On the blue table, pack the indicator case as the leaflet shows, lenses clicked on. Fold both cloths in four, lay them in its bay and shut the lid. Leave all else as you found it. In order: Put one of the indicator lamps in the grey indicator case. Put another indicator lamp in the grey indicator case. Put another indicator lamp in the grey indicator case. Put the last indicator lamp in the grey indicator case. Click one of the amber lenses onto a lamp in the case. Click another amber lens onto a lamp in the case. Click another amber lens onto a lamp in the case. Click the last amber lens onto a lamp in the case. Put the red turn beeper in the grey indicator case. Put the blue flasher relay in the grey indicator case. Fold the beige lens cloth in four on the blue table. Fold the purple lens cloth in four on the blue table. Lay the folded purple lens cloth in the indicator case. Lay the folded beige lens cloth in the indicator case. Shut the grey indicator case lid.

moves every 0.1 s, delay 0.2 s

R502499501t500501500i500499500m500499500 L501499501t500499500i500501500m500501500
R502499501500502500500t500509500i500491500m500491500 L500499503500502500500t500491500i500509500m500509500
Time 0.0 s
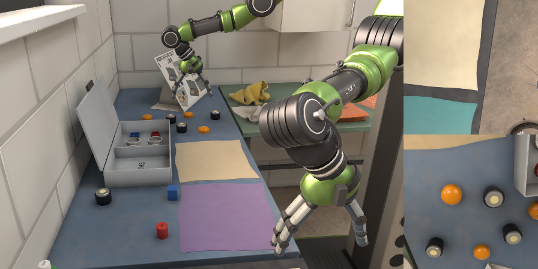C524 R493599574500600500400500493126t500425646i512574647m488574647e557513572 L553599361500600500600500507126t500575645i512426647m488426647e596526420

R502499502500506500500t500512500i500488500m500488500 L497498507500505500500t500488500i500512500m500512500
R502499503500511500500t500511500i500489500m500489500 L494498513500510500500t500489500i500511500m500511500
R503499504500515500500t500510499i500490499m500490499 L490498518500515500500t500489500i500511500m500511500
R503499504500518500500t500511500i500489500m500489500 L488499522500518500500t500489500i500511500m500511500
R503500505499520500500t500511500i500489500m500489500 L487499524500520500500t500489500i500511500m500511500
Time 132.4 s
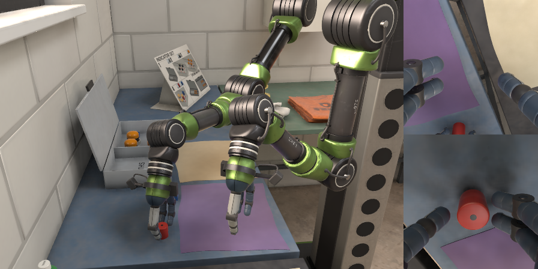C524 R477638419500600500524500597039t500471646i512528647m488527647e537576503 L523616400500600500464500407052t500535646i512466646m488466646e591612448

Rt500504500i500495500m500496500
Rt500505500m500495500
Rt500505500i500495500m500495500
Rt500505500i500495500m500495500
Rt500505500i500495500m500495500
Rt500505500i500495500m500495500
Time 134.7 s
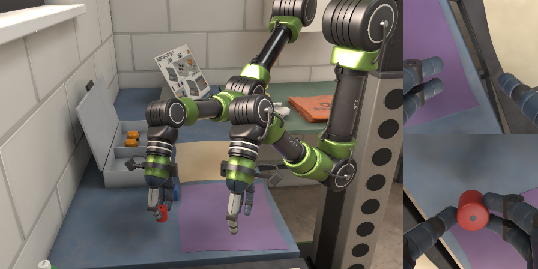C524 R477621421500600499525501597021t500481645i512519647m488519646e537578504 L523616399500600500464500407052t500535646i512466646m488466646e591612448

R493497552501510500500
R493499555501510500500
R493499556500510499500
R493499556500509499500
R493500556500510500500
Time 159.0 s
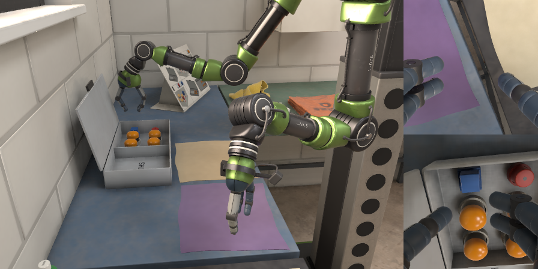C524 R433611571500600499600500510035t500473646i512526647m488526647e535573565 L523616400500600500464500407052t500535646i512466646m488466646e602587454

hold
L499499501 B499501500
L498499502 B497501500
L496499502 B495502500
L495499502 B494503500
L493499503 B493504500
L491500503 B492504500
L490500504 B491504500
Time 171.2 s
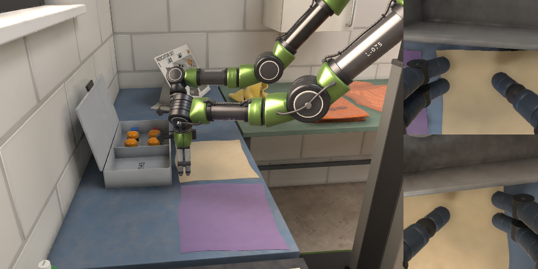C524 R481638548500600500493500600040t500471646i512528647m488528647e565567553 L488638493500600500493500600040t500529645i512472647m488472647e571564452

R502503500
hold
hold
R501499499
hold
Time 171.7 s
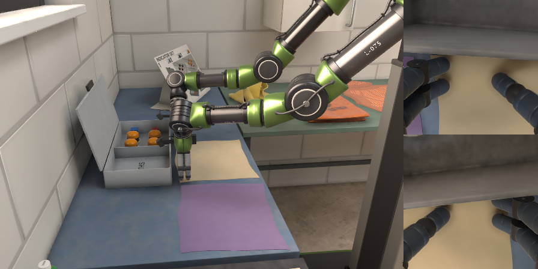C524 R481641548500600500493500600040t500471646i512528647m488528647e564567553 L488641493500600500493500600040t500529645i512472647m488472647e570564452

R501499499
R501500499 L501501499
R501501499 L501502499
R501501499 L501502499
R502501499 L502502499
L502503499
R502502499
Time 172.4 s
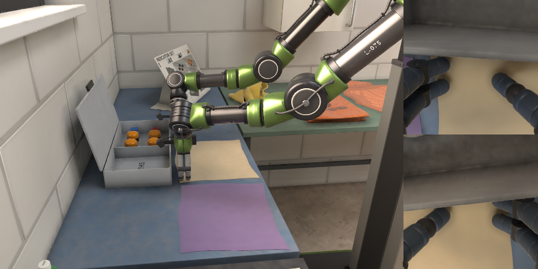C524 R481641548500600500493500600039t500471646i512528647m488528647e564567553 L488642493500600500493500600040t500529645i512472646m488472646e570563452

L501502499
Rt500499500
Lm500499501
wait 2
Rt500505500i500495500m500495500 L502502500t500495500i500504500m500504500
R502502498 L502502501
R502502497 L502502503t500495500i500504500m500504500
R502502496t500505500i500495500m500495500 L501502503t500495500i500504500m500504500
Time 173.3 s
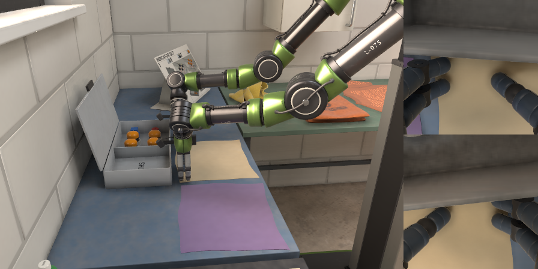C524 R481641548500600500493500600036t500473645i512526646m488526646e564567553 L488642493500600500493500600037t500527646i512474646m488474646e569563452

R502502496t500505500i500495500m500495500 L501502503t500495500i500504501m500504501
R502502496t500505500 L502502503t500495500i500504501m500504501
R502502496t500505500i500495500m500496500 L502502503t500494500i500504501m500504501
R502502496t500505500i500496500m500496500 L502502504t500494500i500505500m500505500
R502502496t500505500i500496500m500496500 L502502504t500494500i500505500m500505500
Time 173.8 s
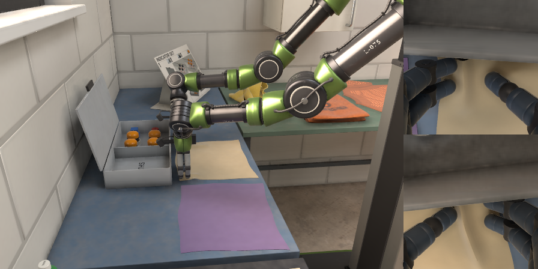C524 R481641546500600500493500600022t500479645i512519646m488519646e564567553 L488642495500600500493500600024t500521646i512480647m488480647e569562453

R502502497t500504500i500496500m500496500 L502502503t500494499i500505500m500505500
R502502497t500504500i500496500m500496500 L502502503t500494499i500505500m500505500
R502502497t500504500i500496500m500496500 L501502503t500494499i500505500m500504500
R502502496t500504500i500496500m500496500 L501502503i500505500m500504500
R502502496t500504500i500496500m500496500 L501502503t500495500i500504500m500504500
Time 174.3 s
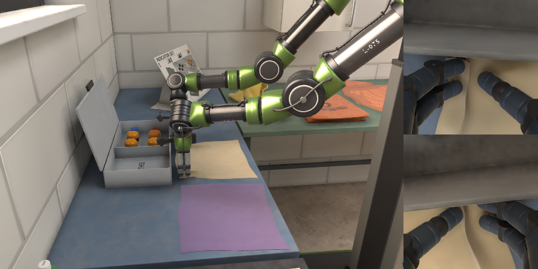C524 R481641545500600500493500600012t500484645i512513646m488514646e564567552 L488642496500600500493500600011t500515646i512487646m488486646e569562454

Rt500504500i500496500m500496500 L502502502t500495500i500504500
R502502498t500504500i500495500m500496500 Lt500495500i500504500m500504500
Rt500504500m500496500 L502503500t500494499i500504500m500504500
Rt500499500i500494500m500495500 Lt500499499i500505500m500505500
Rt500499500i500494500m500495500 Lt500499499i500506500m500506500
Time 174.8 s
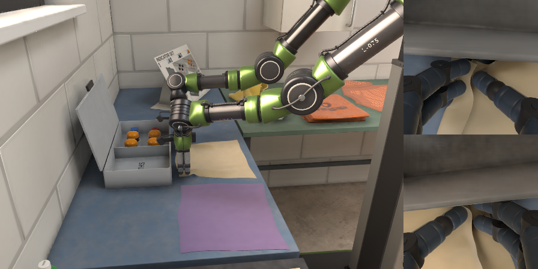C524 R482641544500600500493500600003t500489646i512510647m488508646e565568552 L487641498500600501493499600002t500510646i512491647m488489647e568561455

Ri500499499m500495500
Rm500495500 Li500501499m500506499
Rt500505498i500495498m500497498 Lt500498499m500506499
Rt500514494i500487495m500491495 Lm500506499
Rt500522488i500481491m500485491 Lt500493497i500506498m500505498
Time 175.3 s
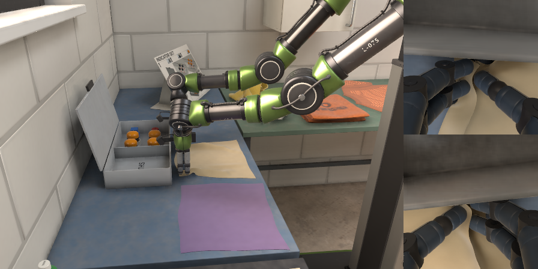C524 R482641544500600500493500600000t500488645i512507646m488503647e565568551 L487641498500600501493499600001t500512646i512493647m488494647e568561455

Rt500524486i500481490m500482490 Lt500483492i500513494m500511494
R501501500 Lt500475486i500520490m500517490
Rt500522488m500483491 Lt500474485i500519490m500519490
hold
Lm500518490
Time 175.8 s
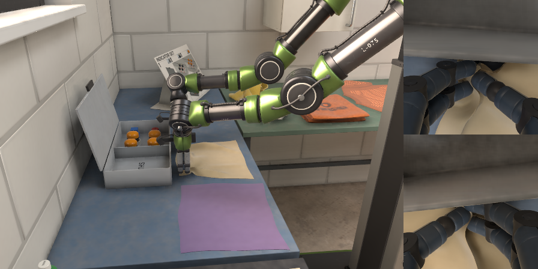C524 R482642544500600500493500600000t500491644i512502645m488502645e565568551 L487642498500600501493499600000t500509645i512497645m488496646e568561455

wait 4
R501495500500500501500 L503496498499500501500
R502489500500500503500 L504490499499500502500
R503483500500500504500 L504485499499501503500
R505481499500500504500 L504482500499501504500
R506480499500500505500 L507481499499500505500
R508480499500500505500 L508480500500500506500
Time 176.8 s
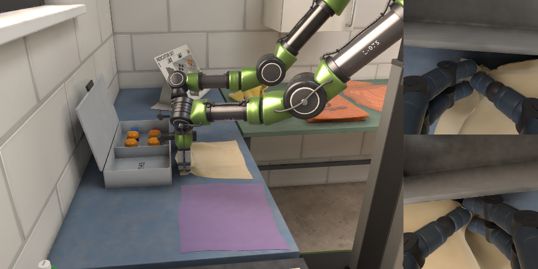C524 R482639544498600500493500600000t500491644i512502645m488502645e568570551 L488639498498600500493500600000t500509644i512497645m488496646e571564454

R509480500500500506500 L510480500500500506500
R512480500499500506500 L511479500500500506500
R514479501499500506500 L514479500499500506500
R516479501500500507500 L516479500499500507500
R519480501500500507500 L519480501499500507500
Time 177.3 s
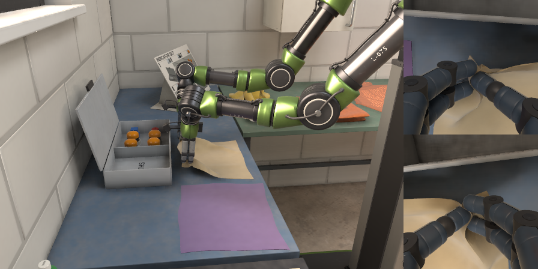C524 R485630544489599500493500600000t500491644i512502645m488502645e576575551 L491631498490599499493500600000t500509644i512497645m488496646e580571452

R522481500500500507500 L522481501500500507500
R525482501499500507500 L524482501500500507500
R527484501499500507500 L526484501500500507500
R529486501499500507500 L528486501499500508500
R530488501500500508500 L530488502499500508500
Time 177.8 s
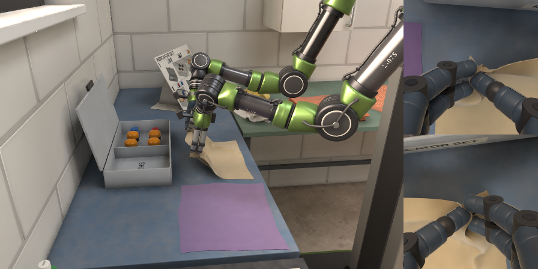C524 R493622545478598499493500600000t500491644i512502645m488502645e588581550 L499622499479598499493500600000t500509644i512497645m488496646e592578450

R532491502500500508500 L531491501499500508500
R533494502500500508500 L532494501500500508500
R533497502499500508500 L533497501500500508500
R533500502499500508500 L533500502499500508500
R532504501500500508500 L532503502499500508500
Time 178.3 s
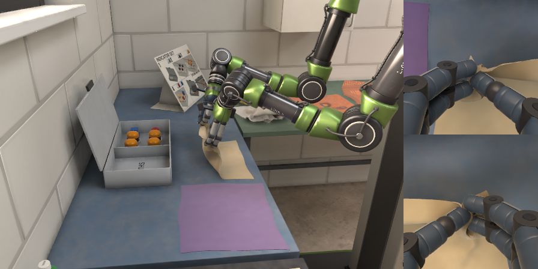C524 R506617545467594498493500600000t500491644i512502645m488502645e605586548 L511617499467594498493500600000t500509644i512497645m488496646e607584446

R531507501500500508500 L531506502499500508500
R530510502500500507500 L529510501500500508500
R529511502500500507500 L528512501500500508500
R527514501500500507500 L526514501500500507500
R524516501499500508500 L524516501499500507500
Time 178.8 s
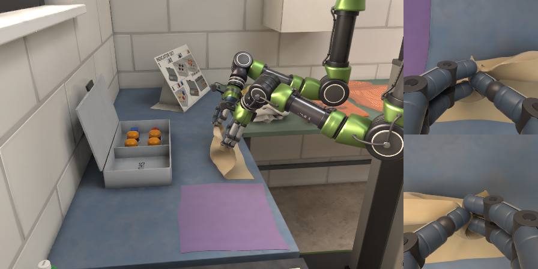C524 R520619547455589497493500600000t500491644i512502645m488502645e628587543 L526619500454589497493500600000t500509644i512497645m488496646e625587438

R521518501499500508500 L521517501499500507500
R519518501500500507500 L519518501500500507500
R517519501500500506500 L516519501500500507500
R514518501500500505500 L514519500500500506500
R509513500 L509513500
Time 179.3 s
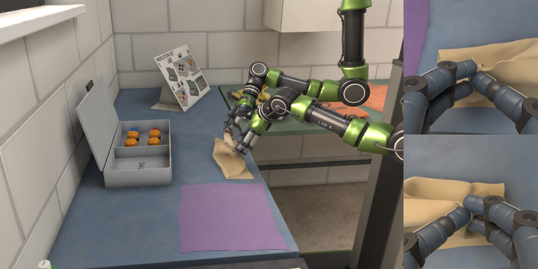C524 R530627547445583497493500600000t500491644i512502645m488502645e642585538 L535627501445584496493500600000t500509644i512497645m488496646e635587431

R505506500500500502500
hold
hold
hold
L501500499
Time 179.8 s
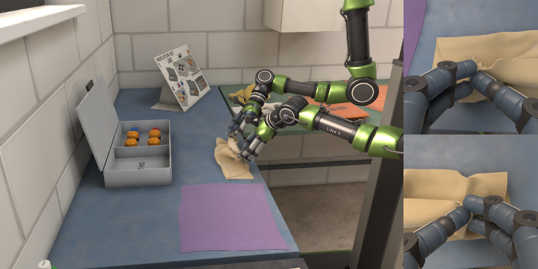C524 R533631547441581496493500600000t500491644i512502645m488502645e645584536 L538631501442581496493500600000t500509644i512497645m488496646e637587429

hold
hold
L500500500
hold
hold
L501500500
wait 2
R498499500 L498499499
R495499499 L495498499
R490498499 L490498499
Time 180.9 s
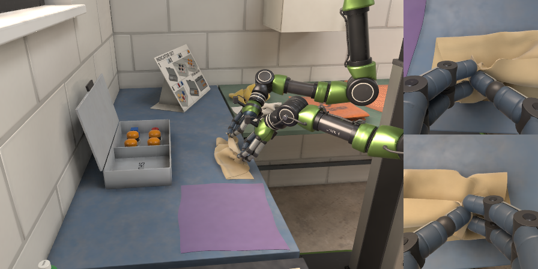C524 R533631547442581496493500600000t500491644i512502645m488502645e645584536 L538631501442581496493500600000t500509644i512497645m488496646e636587429

R487498499 L487497499
R486498499 L486498499500501501500
R486499499499500501500 L485498498
R487501499 L486501498
R487503499 L486503498
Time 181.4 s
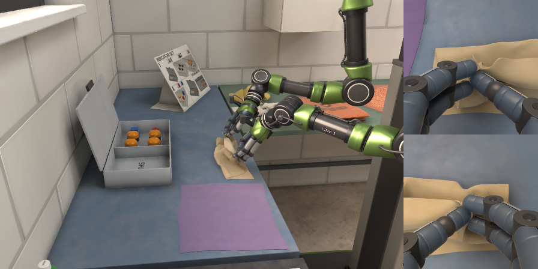C524 R528630547442581496493500600000t500491644i512502645m488502645e641585538 L533630501442581496493500600000t500509644i512497645m488496646e634587432

R489504499 L488504499
R491505499 L490505499
R493504499 L493504499
R495503499 L495503499
hold
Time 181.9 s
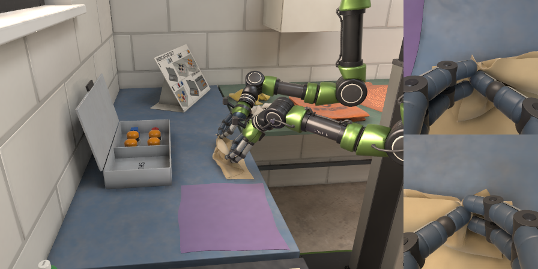C524 R522632547441581496493500600000t500491644i512502645m488502645e636586540 L527632500441581496494500600000t500509644i512497645m488496646e630587435

hold
hold
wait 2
R500494500 L500494500
R499488500 L499488500
R498480500 L497480499
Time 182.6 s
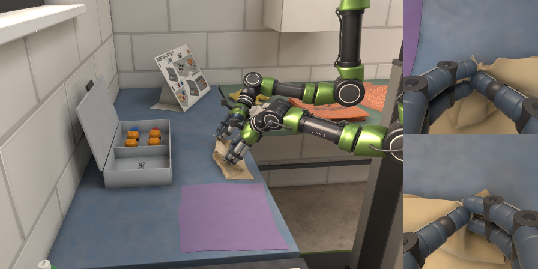C524 R521633547441581496493500600000t500491644i512502645m488502645e635586541 L525633500441581496494500600000t500509644i512497645m488496646e630587435

R497474499501500500500 L497474499
R496471499 L496470499500499500500
R495469499 L496469499
R495469500 L495469500
R495470500 L494470500
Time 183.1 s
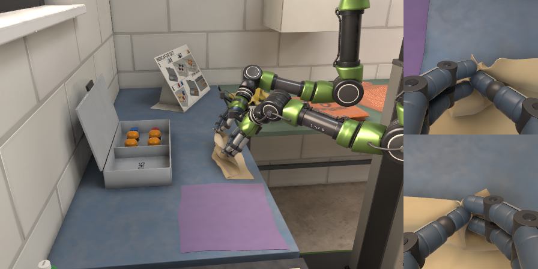C524 R520624546441581496493500600000t500491644i512502645m488502645e634586541 L524624500441581496493500600000t500509644i512497645m488496646e629587436

R493475499500500499500 L492474499
R490481499 L490481498500500499500
R484491498500500498500 L484491498500500498500
R478501498500500497500 L478501498500500497500
R474508497500500497500 L474508498500500497500
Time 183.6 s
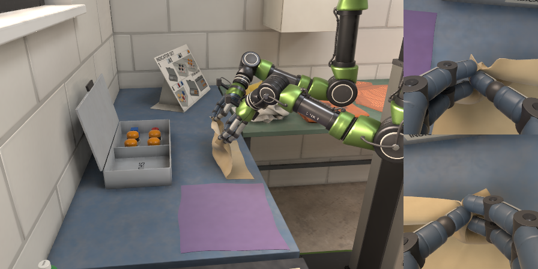C524 R516612546442581496493500600000t500491644i512502645m488502645e627587543 L520612500442581496493500600000t500509644i512497645m488496646e623587439

R473511498500500497500 L473511497500500497500
R473512498500500497500 L473512498501500497500
R474511498501500497500 L473512497501500497500
R474511498501500497500 L473511497500500497500
R475511497500500497500 L475511497500500497500
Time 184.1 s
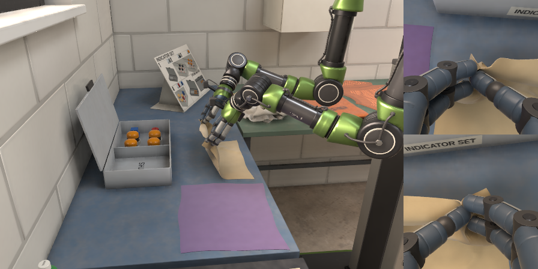C524 R504616546446584496493500600000t500491644i512502645m488502645e614587547 L508616499446584496493500600000t500509644i512497645m488496646e613585444

R479511497 L480510498
R488509498 L488510498
R503507500500500503500 L503508500500500503500
R518505501500500506500 L518506501500500506500
R529505502500500508500 L529505501500500507500
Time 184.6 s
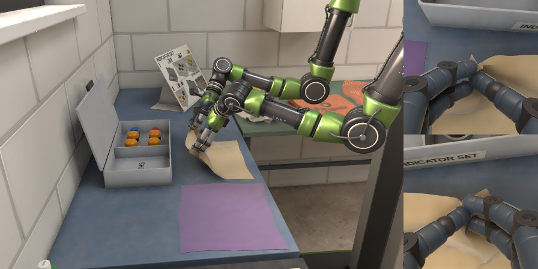C524 R495621545449586496493500600000t500491644i512502645m488502645e606586548 L499621498449586496493500600000t500509644i512497645m488496646e607584446

R532504501500500508500 L532504501500500508500
R531507501500500508500 L531507501500500508500
R529510501500500507500 L529510502499500508500
R527513502499500507500 L528513502499500507500
R527515502499500506500 L527515502500500506500
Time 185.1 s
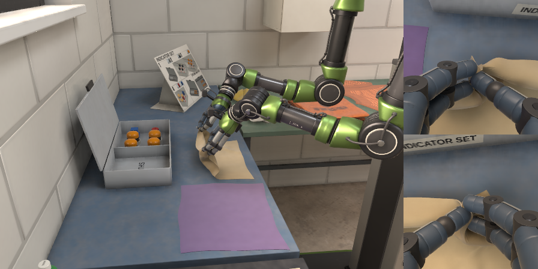C524 R506624546440580496493499600000t500491644i512502645m488502645e624587544 L510624499440580496493500600000t500509644i512497645m488496646e621587440

R527516502500500506500 L527517501500500506500
R526516501500500506500 L526517501500500506500
R524515501500500505500 L524515501500500505500
R521513501500500504500 L521513501500500504500
R516510501500500503500 L516510501500500503500
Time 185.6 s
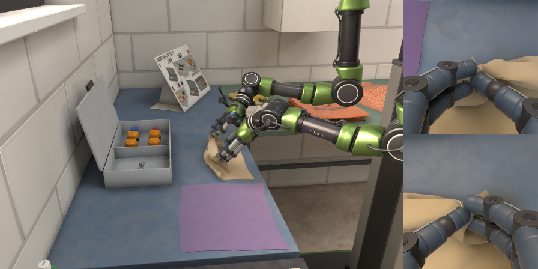C524 R518631547432574495493500600000t500491644i512502645m488502645e637586540 L522631500432573495493500600000t500509644i512497645m488496646e631587434

R511507500500500502500 L511508501500500502500
R506504500 L506504501
R503501500500500501500
L502500499
hold
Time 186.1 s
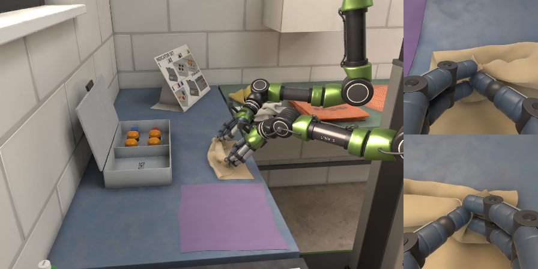C524 R523635547430571495493500600000t500491644i512502645m488502645e641585538 L527635500430571495493500600000t500509644i512497645m488496646e634587431

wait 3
L500499500
hold
hold
L501499500
hold
hold
R502500501t500518490i500487493m500486492 L502499499t500480489i500514493m500515492
R503501502t500504497i500502499m500501498 L503500498t500494496i500500498m500500498
R503501502t500488501i500518502m500517501 L503501497t500512500i500483501m500484500
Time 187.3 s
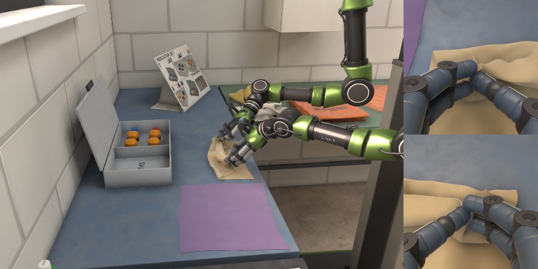C524 R523635547430571495493500600000t500491644i512502645m488502645e641585538 L527635500430571495493500600000t500509644i512497645m488496646e634587431

R503501503t500481502i500523502m500523501 L503501496t500518501i500477501m500479501
R503501503t500480503i500524502m500522502 L503501496499500501500t500521502i500477501m500479501
R503501503t500489502i500513501m500512501 L504500496t500511502i500487501m500488501
R503501503t500497500i500505500 L504500497i500496500
R502501503 L503501497m500499500
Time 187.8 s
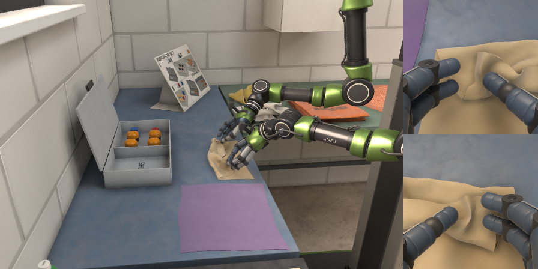C524 R524635548430571495493500600028t500476645i512522646m488522646e642585537 L528635499430571495493500600028t500523645i512478646m488478646e635587431

R502501503i500499500 L503501497
R503501503499501500500 L503501496
R503501503 L503501496500501500500
R503501503 L503501497
L503500498
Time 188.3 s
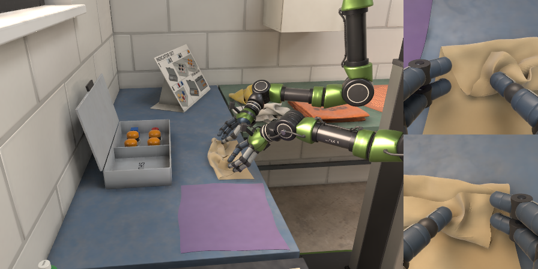C524 R524636550429571495493500600036t500473645i512526647m488526647e641585537 L529636498429571494493501600037t500528646i512474646m488474646e637587430

hold
hold
hold
hold
hold
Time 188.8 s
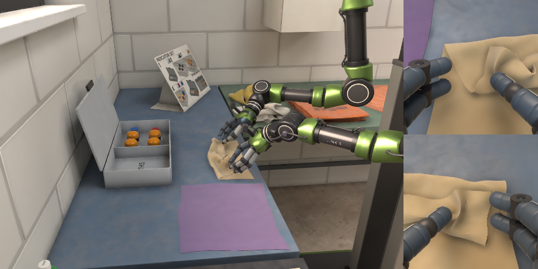C524 R525637550430571495494501600036t500473645i512526647m488526647e641585536 L530636497429571495493501600037t500528646i512474646m488474646e638587429

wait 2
R500497500501500497500 L499497500500499497500
R498494500502500493500 L497494501499499494500
R495489501504501488500 L494489501499498489500
R493487501505502485500 L492487501498498485500
R492485501506503483500 L491484501498497483500
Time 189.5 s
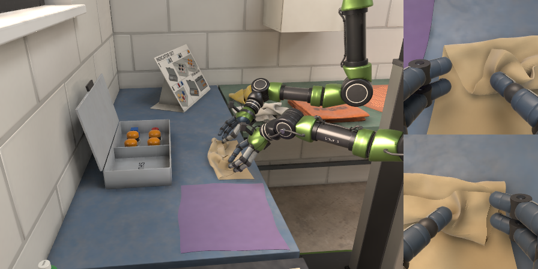C524 R524635550435576497494499600036t500473645i512526647m488526647e639585538 L529635497434575494492502600037t500528646i512474646m488474646e635587431

R492485501505503482500 L491483502498497482500
R492485501505503482500 L491483502497497482500
R491486501505502482500 L490485502497497482500
R490490500506502482500 L489489502497498482500
R488495500507501482500 L488493502497498483500
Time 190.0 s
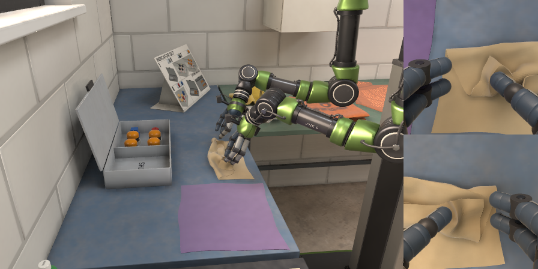C524 R521629551457590506497492600036t500473645i512526647m488526647e627587543 L525628498457589488490508599037t500528646i512474646m488474646e623587440

R487499499507501482500 L486497503497499483500
R486501499506501482500 L485500503497499482500
R486502499506501482500 L485501503497499482500
R487503499506501482500 L485502503497499482500
R490508499505501486500 L486505503497499484500
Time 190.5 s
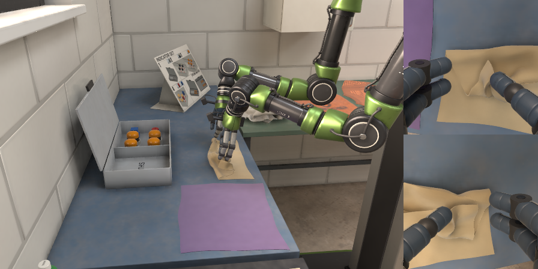C524 R516629552481597515495484599036t500473645i512526647m488526647e612587547 L520627499480597484490515598037t500528646i512474646m488474646e609584447

R494514499503501490500 L488509502497499486500
R498519500502500495500 L494518500498499491500
R501519500 L499524499
R502516499 L502524499500500499500
R503512499 L503518499
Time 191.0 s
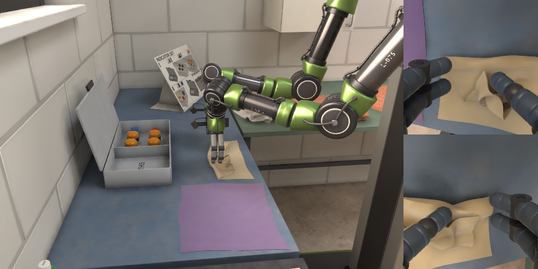C524 R512635552499598521493479598036t500473645i512526647m488526647e598584548 L515632500501598479493521598037t500528646i512474646m488474646e593577454

R504507500 L504510498
R507503501 L507505497
R510500503 L511501496
R514499503 L516500495
R516500504 L519500494
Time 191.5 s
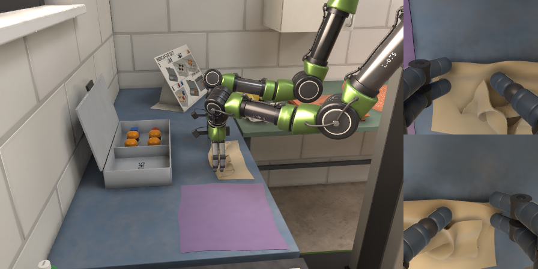C524 R515639552498598521493479597036t500473645i512526647m488526647e600585547 L517639499501598479493521598037t500528646i512474646m488474646e594578454

R517500504 L519500493
R516500505 L518501493
R516500505 L517501493
R516500505 L518500493
R516500505 L518500493
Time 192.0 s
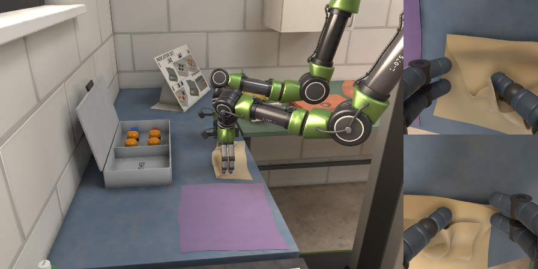C524 R521639554498598521493479598036t500473645i512526647m488526647e605586547 L524639497501598479493521598037t500528646i512474646m488474646e600581451

R516499505500500501500 L518500493
R515499505500501502500 L517500492
R511499504 L512500494
R506499502500500501500
L502499499
